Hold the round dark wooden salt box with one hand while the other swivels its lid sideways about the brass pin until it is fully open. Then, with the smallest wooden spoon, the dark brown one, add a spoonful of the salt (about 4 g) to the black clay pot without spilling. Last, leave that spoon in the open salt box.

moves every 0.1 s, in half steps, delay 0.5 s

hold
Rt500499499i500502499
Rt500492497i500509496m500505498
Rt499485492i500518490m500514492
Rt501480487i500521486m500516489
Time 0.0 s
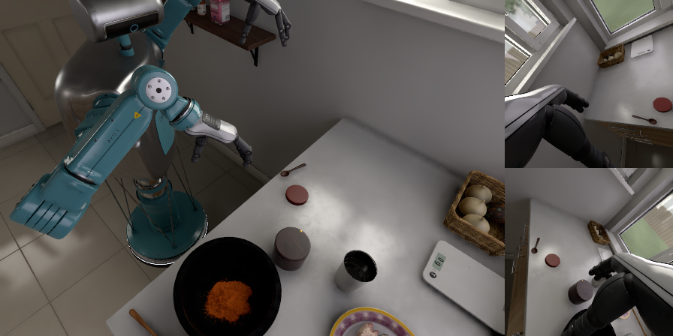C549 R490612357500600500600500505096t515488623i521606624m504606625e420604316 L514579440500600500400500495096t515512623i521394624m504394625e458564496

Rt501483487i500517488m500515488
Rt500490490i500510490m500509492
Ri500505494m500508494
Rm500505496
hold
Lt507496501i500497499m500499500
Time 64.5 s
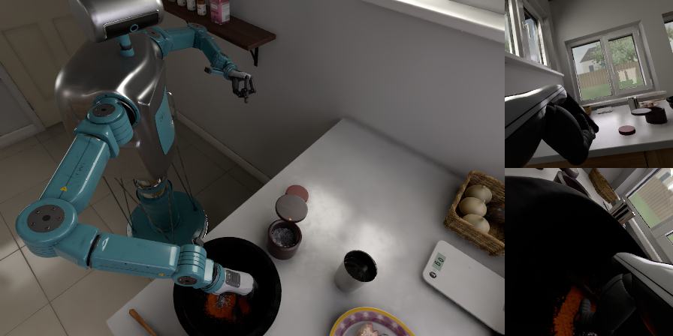C549 R504691305501600491600499500011t517528606i517565607m506543574e411621314 L504649469522562424424559526000t521456581i517453624m506456574e441636576

hold
hold
Ri499504502
hold
hold
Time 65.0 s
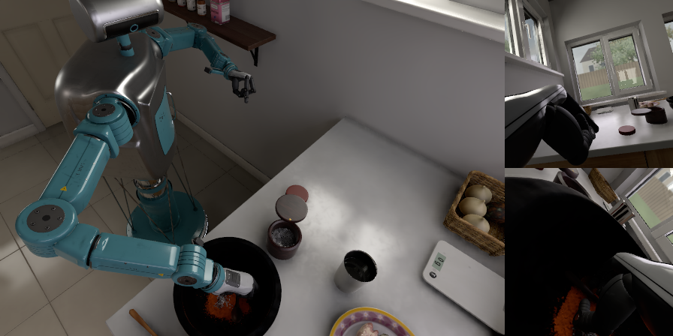C549 R504691305501600491600499500012t518528607i517565608m506543574e411621314 L504649469522562424424559526000t521456581i517453624m506456574e441636576

hold
Rt500499500
Ri499504503
hold
hold
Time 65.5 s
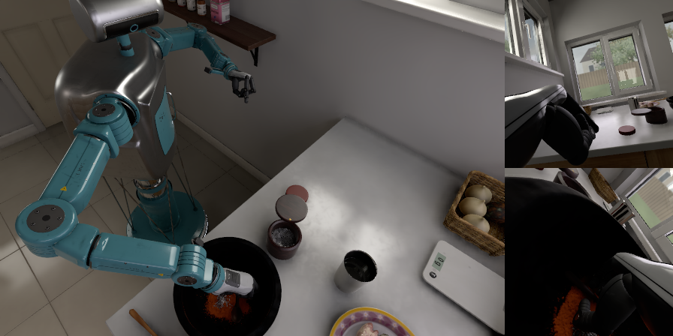C549 R504691305501600491600499500012t518528607i517566607m506543574e411621314 L504649469522562424424559526000t521456581i517453624m506456574e441636576

hold
hold
hold
hold
hold
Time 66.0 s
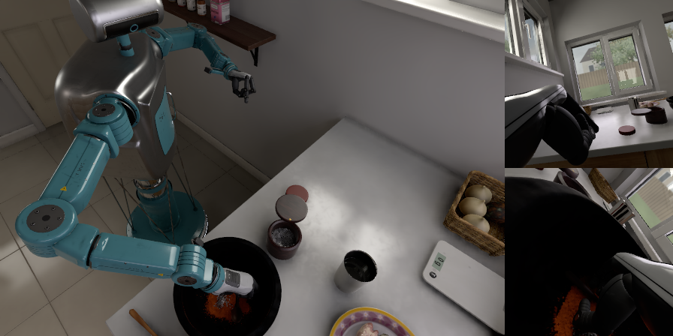C549 R503691305501600491600499500012t518528606i517566607m506543574e411621314 L504649469522562424424559526000t521456581i517453624m506456574e441636576

hold
Ri499505503
Rt499500500
hold
Rt500502500i500501502
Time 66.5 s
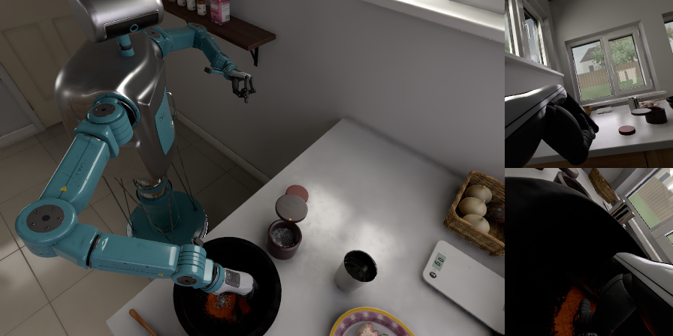C549 R503691305501600491600499500012t518528606i517566607m506543574e411621314 L504649469522562424424559526000t521456581i517453624m506456574e441636576

Rt500505500i500496501
hold
Ri500495500
Ri501495500
Rt501501500
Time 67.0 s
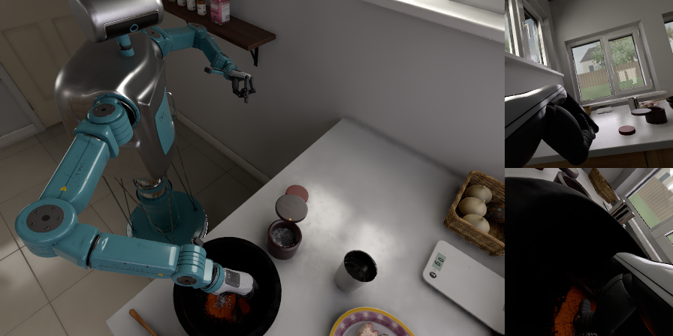C549 R503691305501600491600499500012t517528606i517566607m506543574e411621314 L504649469522562424424559526000t521456581i517453624m506456574e441636576

Rt500502500i500496501
Rt500503500i500496501
Ri500496501
Rt500503501i500496501
Ri500496501
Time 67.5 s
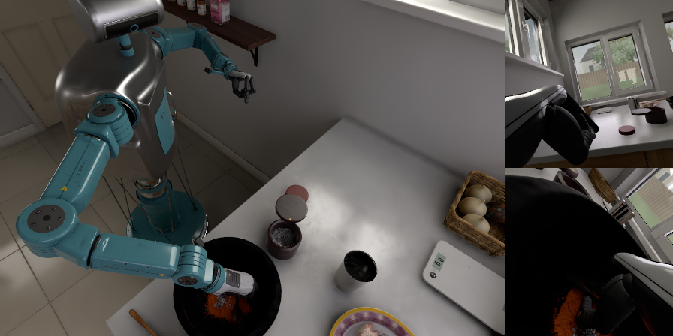C549 R504691305501600491600499500005t517533606i518561607m507543574e411621314 L504649469522562424424559526000t521456581i517453624m506456574e441636576

Rt500503500i500496501
Rt500500499i500499500
Rt501503497i501496498m500500498
Rt501506496i501493496m500500497
Ri501494498m500500497
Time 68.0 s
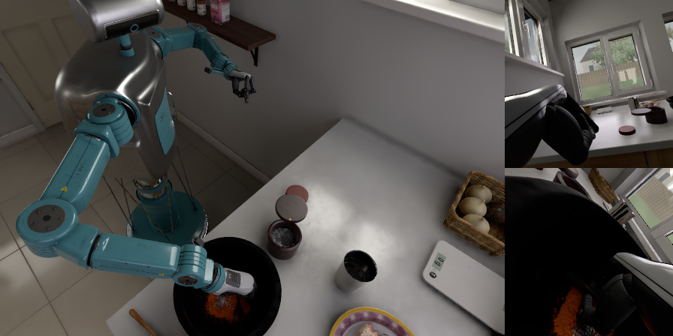C549 R504691305501600491600499500000t517536606i519557607m507543574e411621314 L504649469522562424424559526000t521456581i517453624m506456574e441636576

Rm500500497
Rm500500497
Rt500504499m500500497
Ri500497500m500500497
Rm500500497
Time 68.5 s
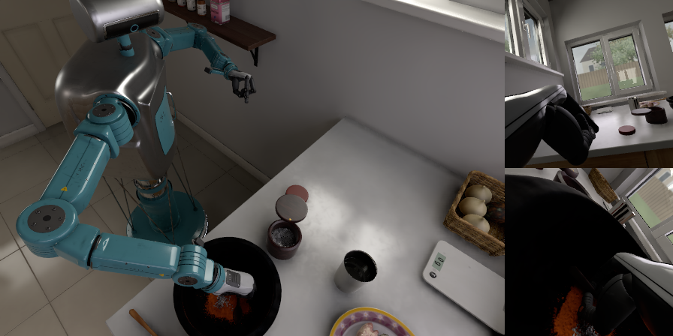C549 R504691305501600491600499500000t518539605i519553606m507543572e411621314 L504649469522562424424559526000t521456581i517453624m506456574e441636576

Ri501496499m500500497
Rt501504498m500500497
R497508500m500501498
hold
Rm500501499
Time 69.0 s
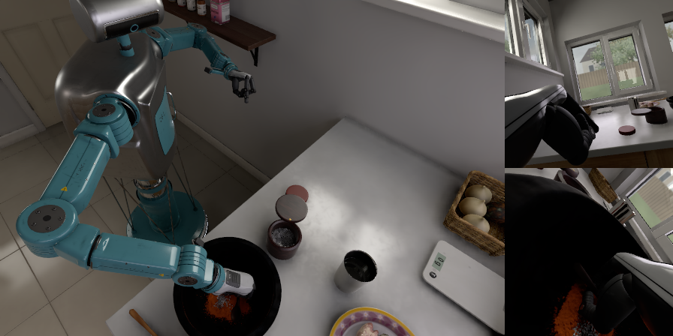C549 R504691305501600491600499500000t518540605i520551606m507543567e411621314 L504649469522562424424559526000t521456581i517453624m506456574e441636576

hold
hold
hold
hold
hold
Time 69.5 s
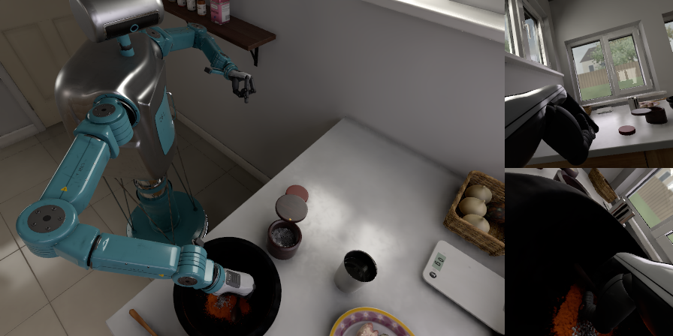C549 R504691305501600491600499500000t518540605i520551606m507544563e411621314 L504649469522562424424559526000t521456581i517453624m506456574e441636576

hold
hold
hold
hold
hold
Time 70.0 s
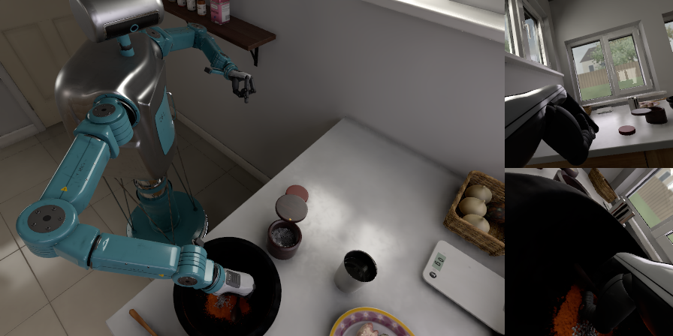C549 R504691305501600491600499500000t518540605i520551606m507545563e411621314 L504649469522562424424559526000t521456581i517453624m506456574e441636576

hold
hold
hold
hold
hold
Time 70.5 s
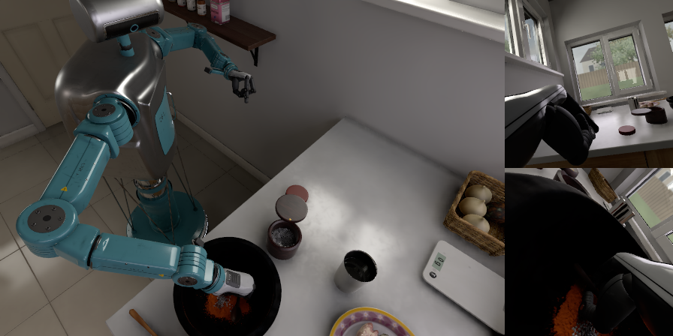C549 R504691305501600491600499500000t518540605i520551606m507545563e411621314 L504649469522562424424559526000t521456581i517453624m506456574e441636576

hold
hold
hold
hold
hold
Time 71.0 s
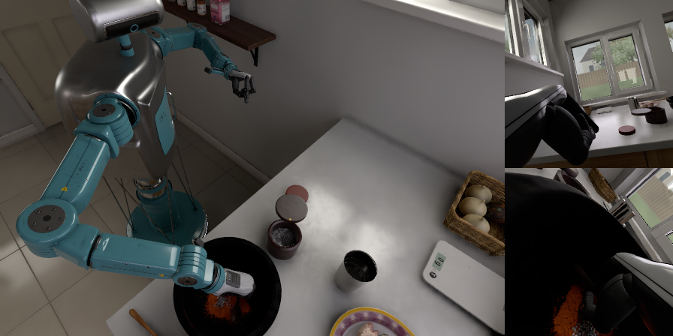C549 R504691305501600491600499500000t518540605i520551606m507545563e411621314 L504649469522562424424559526000t521456581i517453624m506456574e441636576

hold
hold
hold
hold
hold
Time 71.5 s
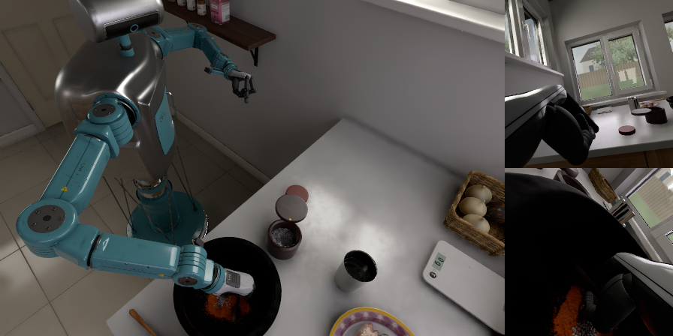C549 R504691305501600491600499499000t518540605i520551606m507545563e411621314 L504649469522562424424559526000t521456581i517453624m506456574e441636576

hold
hold
hold
hold
hold
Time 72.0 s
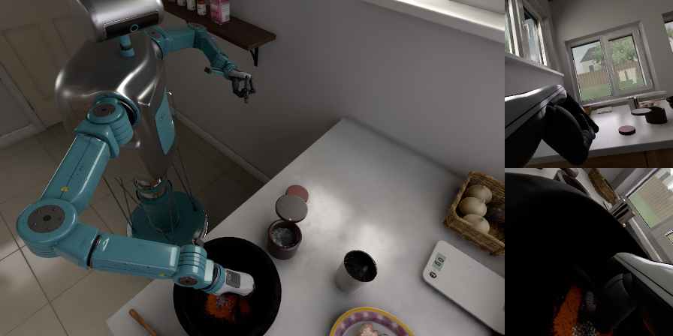C549 R504691305501600491600499499000t518540605i520551606m507545563e411621314 L504649469522562424424559526000t521456581i517453624m506456574e441636576

hold
hold
hold
hold
hold
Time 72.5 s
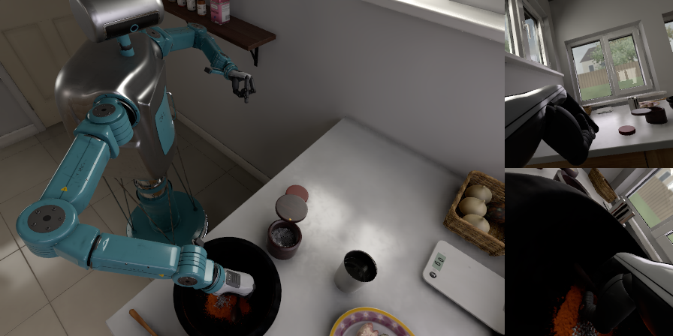C549 R504691305501600491600499499000t518540605i520551606m507545563e411621314 L504649469522562424424559526000t521456581i517453624m506456574e441636576

hold
hold
hold
hold
hold
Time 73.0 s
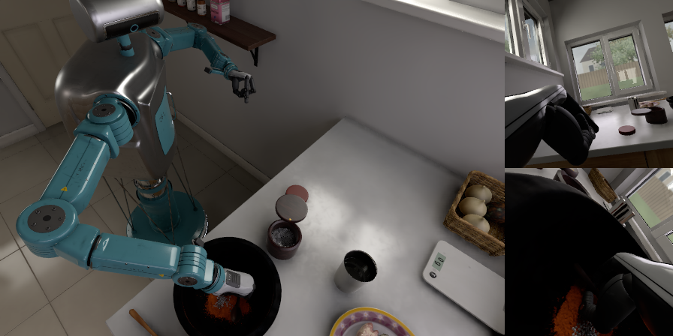C549 R504691305501600491600499499000t518540605i520551606m507545563e411621314 L504649469522562424424559526000t521456581i517453624m506456574e441636576

hold
hold
hold
hold
hold
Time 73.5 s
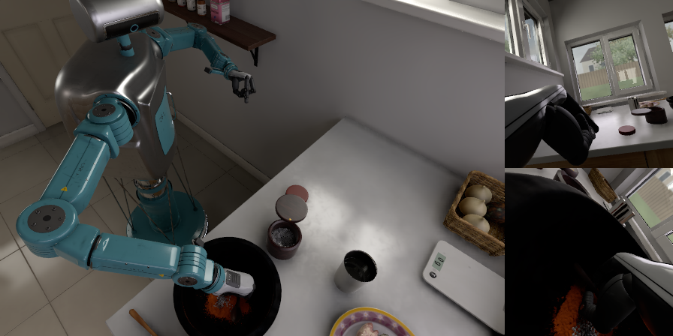C549 R504691305501600491600499499000t518540605i520551606m507545563e411621314 L504649469522562424424559526000t521456581i517453624m506456574e441636576

hold
hold
hold
hold
hold
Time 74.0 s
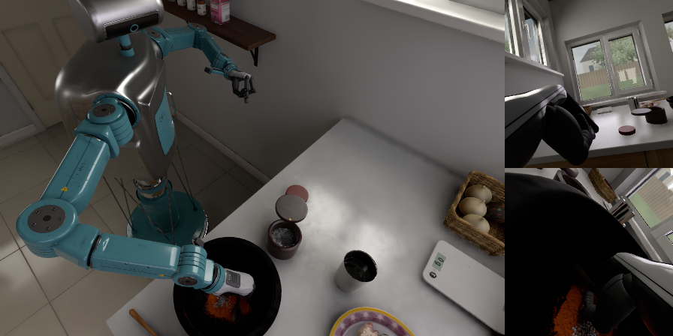C549 R504691305501600491600499500000t518540605i520551606m507545563e411621314 L504649469522562424424559526000t521456581i517453624m506456574e441636576

hold
hold
hold
hold
hold
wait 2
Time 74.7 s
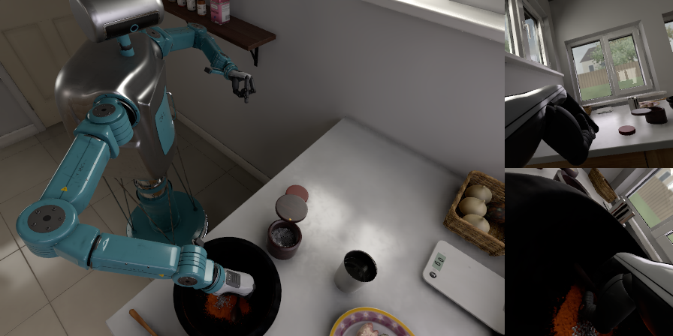C549 R504691305501600491600499500000t518540605i520551606m507545563e411621314 L504649469522562424424559526000t521456581i517453624m506456574e441636576

hold
hold
hold
hold
hold
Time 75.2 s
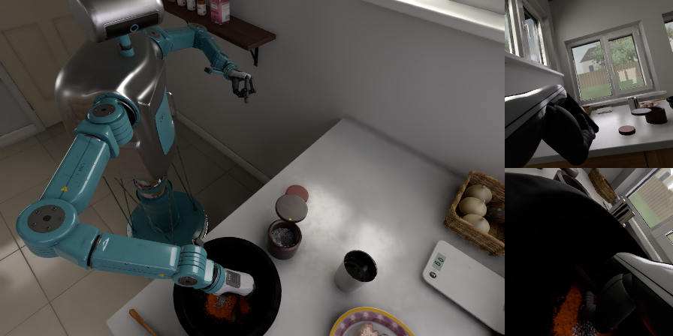C549 R504691305501600491600499500000t518540605i520551606m507545563e411621314 L504649469522562424424559526000t521456581i517453624m506456574e441636576

hold
hold
hold
hold
hold
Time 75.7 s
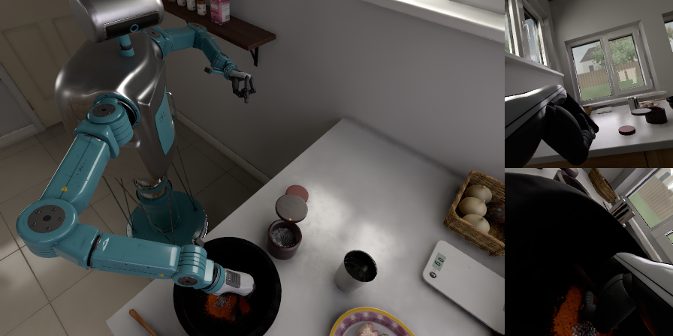C549 R504691305501600491600499500000t518540605i520551606m507545563e411621314 L504649469522562424424559526000t521456581i517453624m506456574e441636576

hold
hold
hold
hold
hold
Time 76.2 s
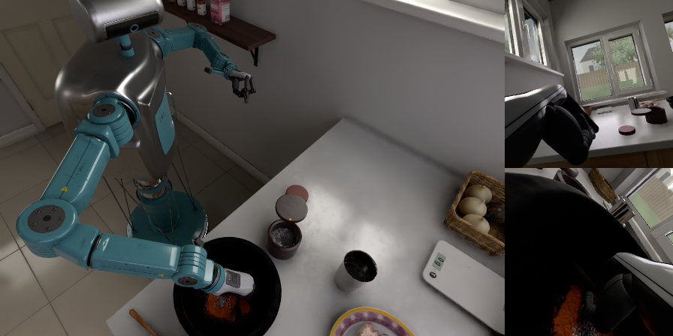C549 R504691305501600491600499500000t518540605i520551606m507545563e411621314 L504649469522562424424559526000t521456581i517453624m506456574e441636576

hold
hold
hold
hold
hold
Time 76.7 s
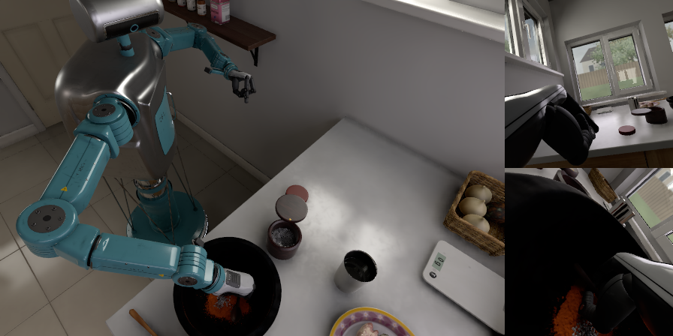C549 R504691305501600491600499500000t518540605i520551606m507545563e411621314 L504649469522562424424559526000t521456581i517453624m506456574e441636576

hold
hold
hold
hold
hold
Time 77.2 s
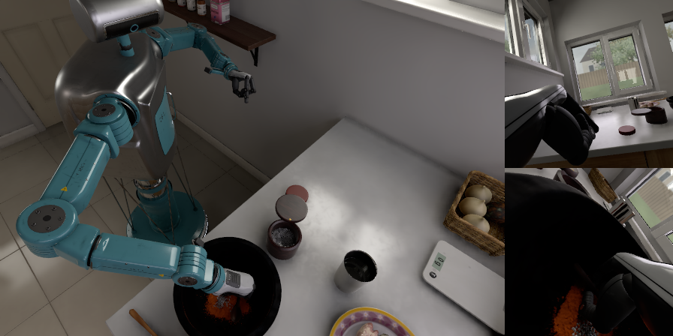C549 R504691305501600491600499500000t518540605i520551606m507545563e411621314 L504649469522562424424559526000t521456581i517453624m506456574e441636576

hold
hold
hold
hold
hold
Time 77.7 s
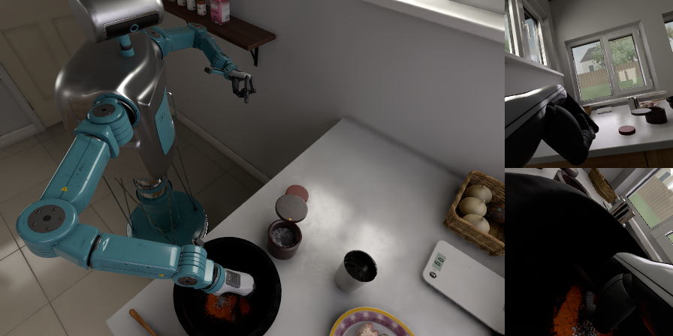C549 R504691305501600491600499500000t518540605i520551606m507545563e411621314 L504649469522562424424559526000t521456581i517453624m506456574e441636576

hold
hold
hold
hold
hold
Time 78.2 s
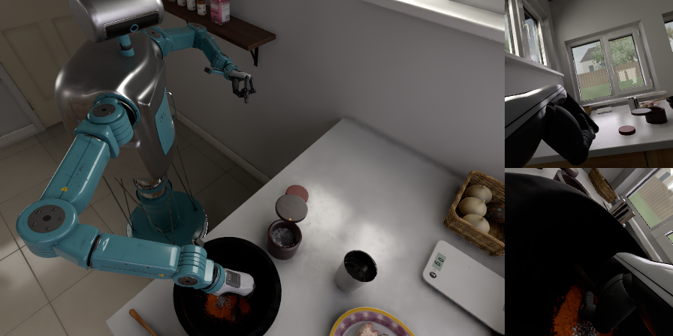C549 R504691305501600491600499500000t518540605i520551606m507545563e411621314 L504649469522562424424559526000t521456581i517453624m506456574e441636576

hold
hold
hold
hold
hold
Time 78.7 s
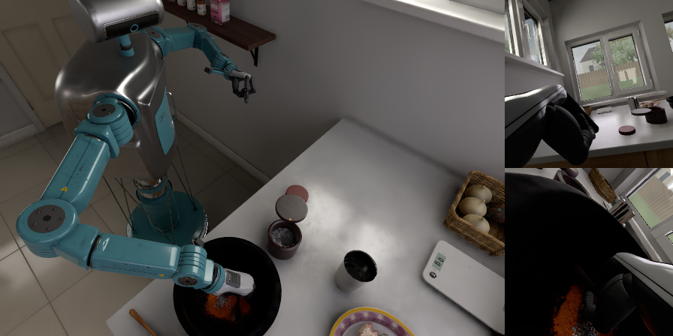C549 R504691305501600491600499500000t518540605i520551606m507545563e411621314 L504649469522562424424559526000t521456581i517453624m506456574e441636576

hold
hold
hold
hold
hold
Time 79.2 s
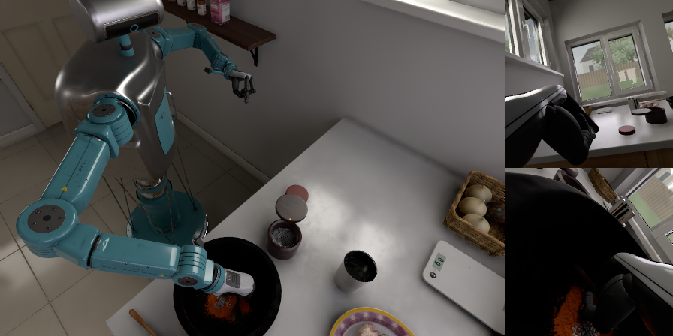C549 R504691305501600491600499500000t518540605i520551606m507545563e411621314 L504649469522562424424559526000t521456581i517453624m506456574e441636576

hold
R496506501t500501499i499499500m500500502
Rt500494501i499507502m500499506
R497504500t500489502i498514502m500498508
R499504498498500501500t500489502i498515502m500499505
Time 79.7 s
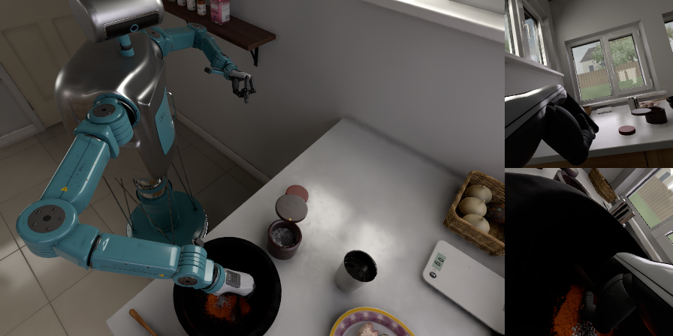C549 R504691305501600491600499500000t518540605i520551606m507545563e411621314 L504649469522562424424559526000t521456581i517453624m506456574e441636576

R500504500496500501500t500490502i498515502m499500506
R500504500494500502500t500492501i498511501
R497504500494500502500t500494501i498508501
R497504500493500500500t500495501
R499502498493500500500t500501500i500501501
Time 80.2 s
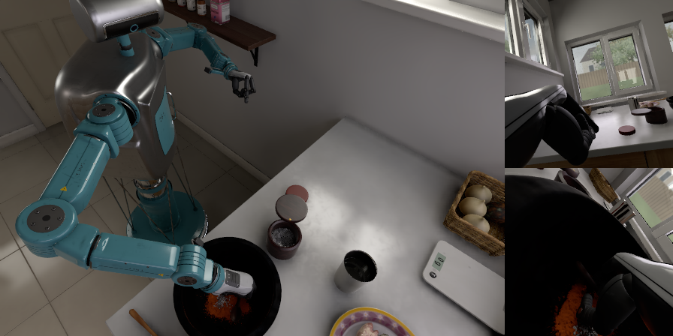C549 R503691305501600491600499500002t518534606i519558606m507543569e411621314 L504649469522562424424559526000t521456581i517453624m506456574e441636576

Rt500505499i500496500m500500498
Rt500508498i501494499m500500497
hold
Ri500496499m501500497
Rt500495502i499503502m500500502
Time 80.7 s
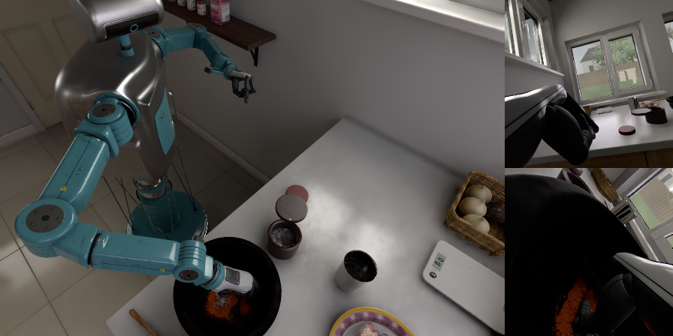C549 R503691305500599485600500500016t517525606i517569607m506543574e411621314 L504649469522562424424559526000t521456581i517453624m506456574e441636576

Ri499504503
Ri499505503m500500502
Ri499505503m500500502
Rm500501502
Rt500499500
